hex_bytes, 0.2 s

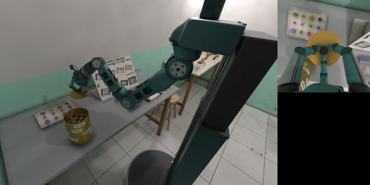R -335 476 675, -34 91 21, 86 21 47, 19, tips 0 -18 152, 15 9 151, -16 9 152. Camera 666, 5 57 82, 100 -8 0

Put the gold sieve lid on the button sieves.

6667646538108037DEF83800800800800800800800800800
